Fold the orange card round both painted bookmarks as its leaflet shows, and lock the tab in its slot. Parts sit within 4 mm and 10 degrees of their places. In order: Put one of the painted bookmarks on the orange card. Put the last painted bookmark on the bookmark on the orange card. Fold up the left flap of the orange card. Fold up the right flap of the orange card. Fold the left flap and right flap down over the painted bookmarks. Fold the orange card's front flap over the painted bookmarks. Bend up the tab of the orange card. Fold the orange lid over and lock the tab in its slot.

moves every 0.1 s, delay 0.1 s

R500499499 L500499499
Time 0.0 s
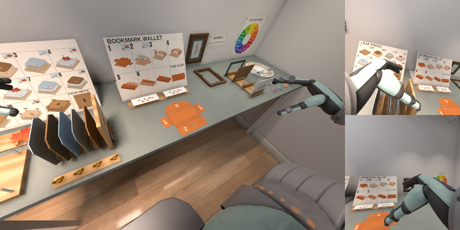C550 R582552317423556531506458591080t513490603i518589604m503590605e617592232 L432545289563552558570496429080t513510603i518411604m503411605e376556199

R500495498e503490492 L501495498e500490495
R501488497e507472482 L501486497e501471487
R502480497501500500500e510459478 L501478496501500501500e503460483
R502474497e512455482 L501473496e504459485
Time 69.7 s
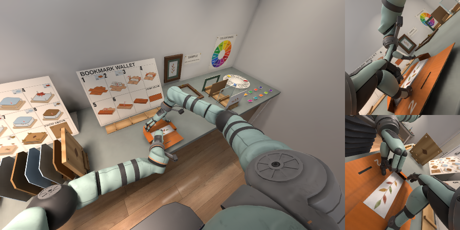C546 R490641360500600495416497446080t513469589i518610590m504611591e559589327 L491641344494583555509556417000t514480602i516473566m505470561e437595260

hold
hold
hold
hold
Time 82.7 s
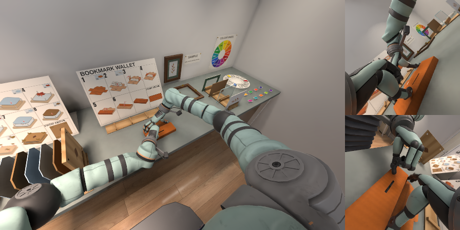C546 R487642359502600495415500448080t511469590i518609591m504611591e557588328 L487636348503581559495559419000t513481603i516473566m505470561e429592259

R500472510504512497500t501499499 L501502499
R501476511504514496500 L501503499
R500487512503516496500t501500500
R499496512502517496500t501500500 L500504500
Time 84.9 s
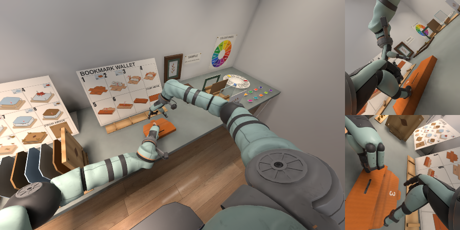C546 R486632370514599501401514492061t513489603i513589603m505537563e561581331 L487637348503581559495559419000t513478602i516473566m505470561e429591260

R497508508500505499500t500512494i500483489
R496511510500508499500t500512489i500487487 L501503499
R495513511500510499500t500511488i500497494 L502503499
R495514509501511499500t500503494i500498496 L502503498
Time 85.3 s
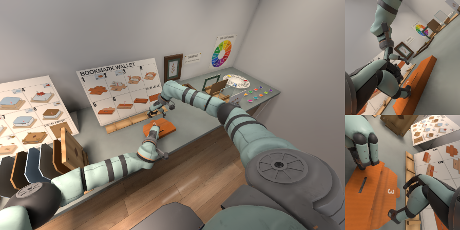C546 R485636373515599499401515501035t513505597i513570593m505537563e557582330 L488637347503581559495559419000t512477602i516473566m505470561e429591260

R496514506501510499500t500502496
R498512502500507500500t500501500i500498498 L502503498
R500510500t500505499i501495499m500500498
R500509499501500500500t500502498i500500501m500500499 L502502498
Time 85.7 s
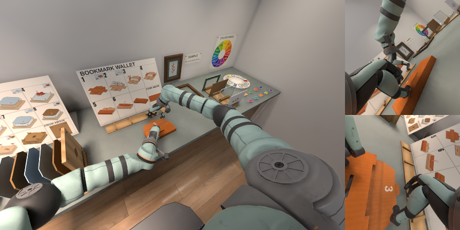C546 R484643376516599497402516513031t513509592i513568591m505537563e555585329 L488637347503581559495559419000t511476601i516473566m505470561e429592259

R500509499t500500498i500501500
R500506499m500500501 L501502499500500499500
R500502499
R500501499
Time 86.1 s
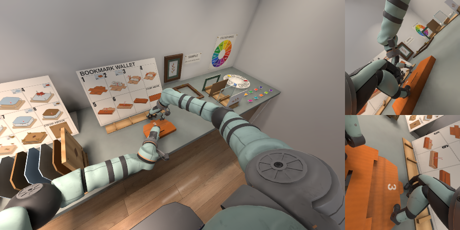C546 R484646376516599498402516513029t513510591i513567591m505537562e554586329 L488637347503581559496559419000t511476601i516473566m505470561e429592259

hold
Ri500502501
Ri500502502
hold
R501500497i499503502 L500503500
R502500495i499503502 L499503501
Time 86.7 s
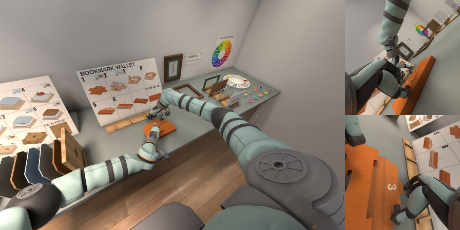C546 R484646376515599499402515513029t513510591i513568591m505537562e555586329 L488637347503581559496559419000t511476601i516473566m505470561e429592259

R502500495
R503500495 L500503501
R502500496
R501499497
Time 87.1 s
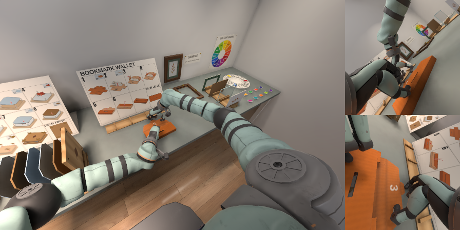C546 R485646374515599499402515514031t513510591i512571592m505537562e556586329 L488637347503581558496559419000t512476602i516473566m505470561e429592259

R501497497
R501495498i500499500
R500494498i501497499
R500493497
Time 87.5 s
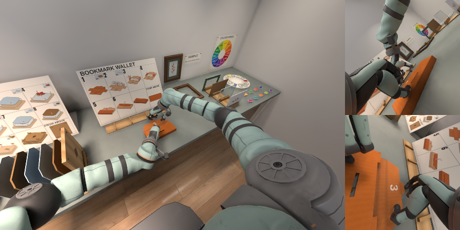C546 R485644374516599499402516514031t513510591i512572592m505537562e557586329 L488637347503581558496558419000t512477602i516473566m505470561e429592259

R501493497i501496499
R501494497
R501495496i501495499
R502497495
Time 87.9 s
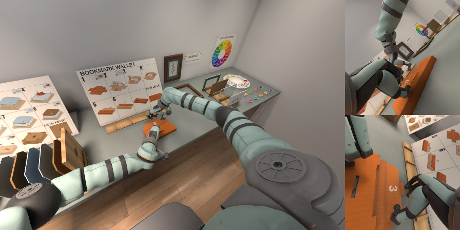C546 R485642373515599499402516514031t513510591i512571592m505537562e559585329 L488637347503581558496558419000t512477602i516473566m505470561e429592259

R503500494i501495499
R504502495
R504503496i501497499
R503504496
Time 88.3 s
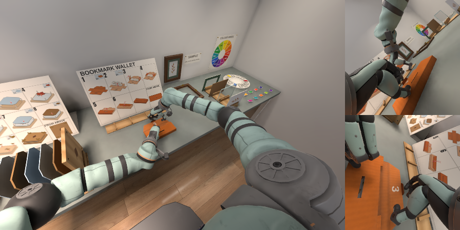C546 R486643372516599499402516513029t513510591i513567591m505537562e560585329 L488637347503581558496559419000t512477602i516473566m505470561e429592259

R502504495i500498500
R502503496
R502503497i500500501
hold
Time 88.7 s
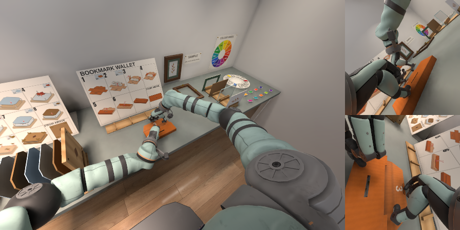C546 R487645370516599498402516513028t513510591i513566591m505537562e562586328 L488637347503581558496559419000t512477602i516473566m505470561e429592259

R500496499i500501501
R498491500
R490490500i500501500
R482492499i500502500
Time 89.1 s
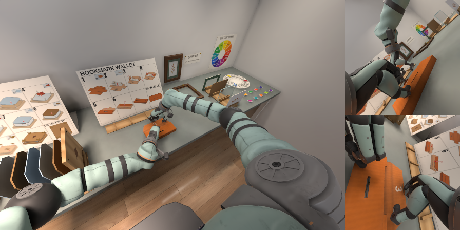C546 R485643370516599499402516513029t513510591i513567592m505537562e560585329 L488637347503581558496559419000t512477602i516473566m505470561e429592259

R478498496
R478503493
R483506492
R489508492
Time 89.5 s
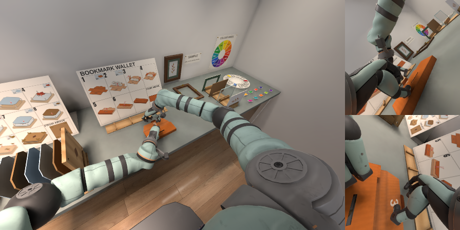C546 R477644368516599498402516513030t513510591i513569592m505537562e554586329 L488637347503581558496559419000t513477602i516473566m505470561e429592259

R495507494
R499504497
hold
R501501499
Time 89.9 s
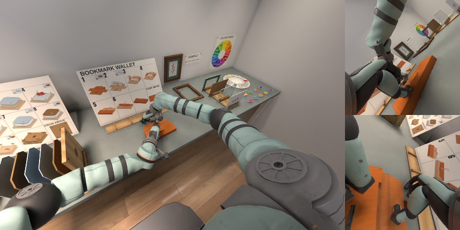C546 R476646366515599499402515513030t513510591i513568591m505537562e553588329 L488637347503581559496559419000t513477602i516473566m505470561e429592260

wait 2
R503501498
R504501496
R505501495i500500501
R504500495
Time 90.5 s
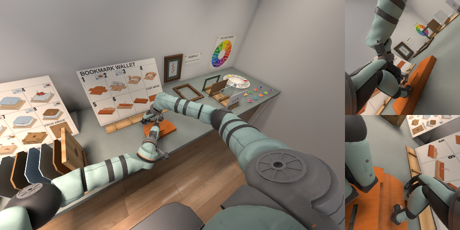C546 R476646366515599499402515513030t513510591i513569591m505537562e555588328 L488637347503581559496559419000t513477602i516473566m505470561e429592260

hold
R502499497499500499500i500498500e500496501
R501497497
R501494497i500496500
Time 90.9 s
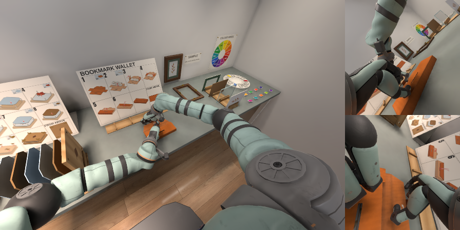C546 R477646365516599498402516514031t513510591i512571592m505537562e555587329 L488637347503581558496558419000t513477602i516473566m505470561e429592259

R501491496
R502490496i501495499
R503490495i501494499
R504490494i501493499
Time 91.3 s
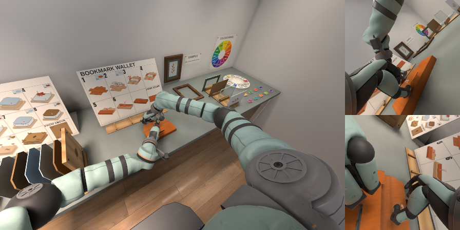C546 R477642364516599498402516514031t513510591i512572592m505537562e557585329 L488637347503581558496558419000t514477602i516473566m505470561e429592259

R504491494i501494499
R503491494i500501500
R503493495
R503495496
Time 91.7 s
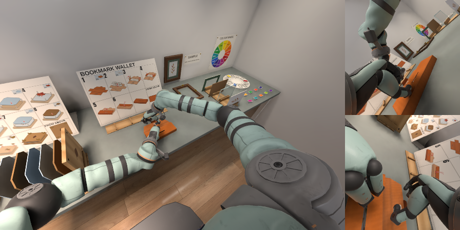C546 R479639362516599498402516514029t513510591i513567591m505537562e560583330 L488637347503581558496559419000t514477602i516473566m505470561e429592260

R500499500
R496504505500499500500
R493508510500494500500
R493510512500489499500
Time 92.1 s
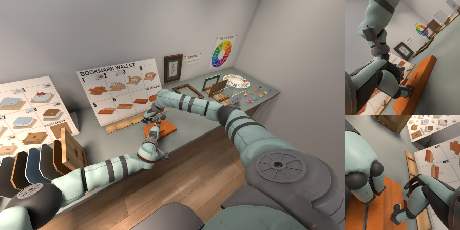C546 R478640363516599498402516512029t513510591i513568591m505537562e557584330 L488637347503581558496559419000t514477602i516473566m505470561e429592260

R494511511500487499500
R495511509500487499500
R497507505501492499500
hold
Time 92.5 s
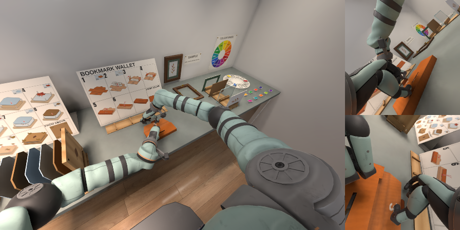C546 R476645368517598501402517493029t513510591i513568591m505537562e549586329 L488637347503581558496559419000t514477602i516473566m505470561e429592259

hold
hold
hold
R500500497500506501500
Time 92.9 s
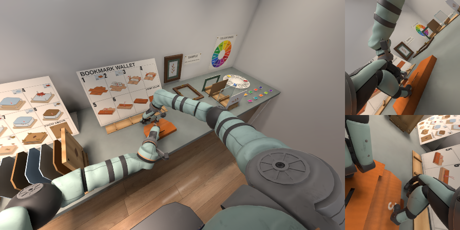C546 R476645368518598502402518493029t513510591i513568591m505537562e549586329 L488637347503581558496559419000t514477602i516473566m505470561e429592259

R501501495500511501500 L499504501
R501501494500513501500
R500501495500512501500
R501501496500507501500
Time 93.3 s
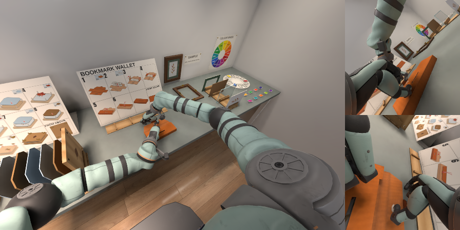C546 R476646366516599499402516508029t513510591i513568591m505537562e553587329 L488637348503581558496559419000t515477602i516473566m505470561e429592260

R502501496
R502501496i500501500
R502501497
R502501497
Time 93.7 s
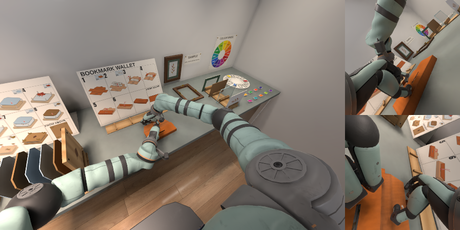C546 R477646365515599499402515513030t513510591i513569591m505537562e555587329 L488637348504581558496558419000t515477602i516473566m505470561e429592260

hold
Ri500499501
Ri500498501
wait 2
R501500497i501497501
hold
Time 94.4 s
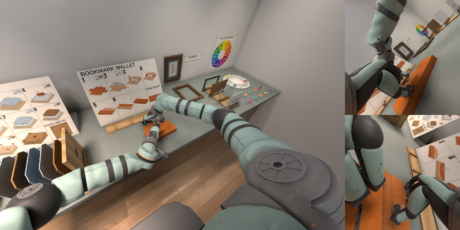C546 R477646365515599499402515513031t513510591i513570591m505537562e556587329 L488637348504581558496558419000t515477602i516473566m505470561e429592260

R500499497
R500497497i501496500
R500496498
R500496498i501495499
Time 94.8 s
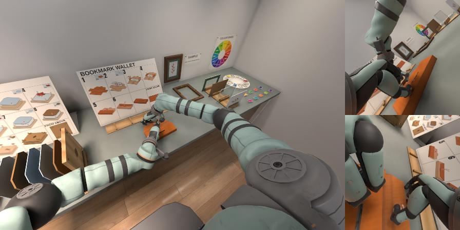C546 R477645364515599499402516513031t513510591i512571592m505537562e556587329 L488637347504581558496558419000t515477602i516473566m505470561e429592259

R500497498i501495499
Ri501494499
hold
Ri501494499
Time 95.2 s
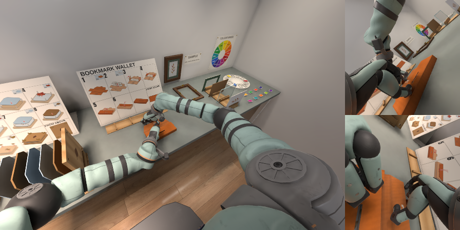C546 R477645364516599498402516513030t513510591i513570592m505537562e556586329 L488637347504581558496558419000t515477602i516473566m505470561e429592259

hold
R501497497
R501495497i501494498
R502494496
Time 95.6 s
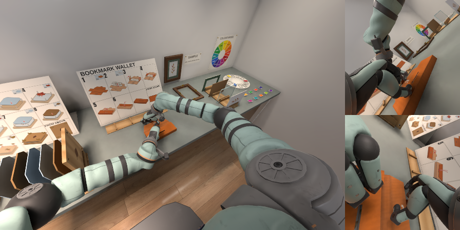C546 R477644364515599498402516513030t513510591i513570592m505537562e557586329 L488637347504581558496558419000t515477602i516473566m505470561e429592259

R502494496i501494498
R503494495
R504493495i501493499
R505493494
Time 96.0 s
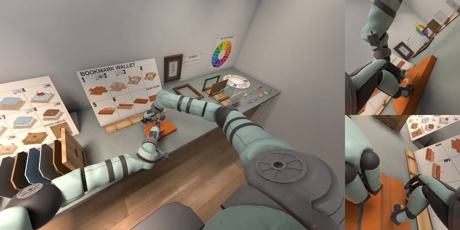C546 R478641363515599499402515513030t513510591i513570591m505537562e558584329 L488637347504581558496558419000t515477602i516473566m505470561e429592259

R505493493
R505494492
R504496493
R501501499i501494499
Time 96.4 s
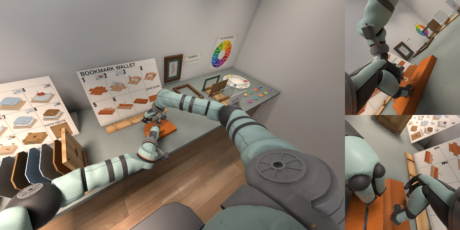C546 R479638361515599499402515513029t513510591i513567591m505537562e561583330 L488637348504581558496558419000t516477602i516473566m505470561e429592260

R498506506499498499500
R495510510500493499500i501496500
R494512512500488499500i501498500
R495513511500486498500
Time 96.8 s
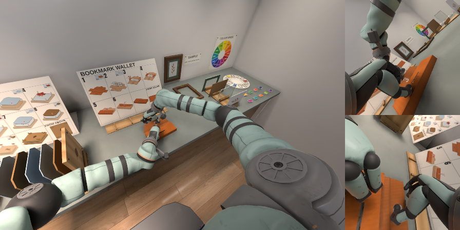C546 R477642365516599499401516503028t513510591i514565590m505537562e555585330 L488637348504581558496558419000t515477602i516473566m505470561e429592260

R496513509500487498500i500500501
R498507505501492499500i500501501
Ri499502501
R500499500i499503500
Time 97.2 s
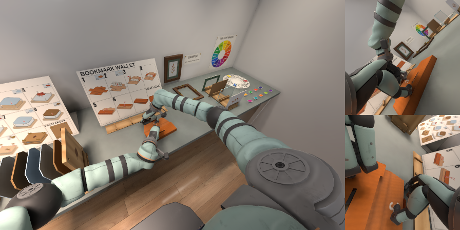C546 R476645368518598502402518491028t513510591i514566591m505537562e549586330 L488637348504581558496558419000t515477602i516473566m505470561e429592260

R500499500500500500500i499503500
hold
R500500499
R501502497
R502503494
R503497492
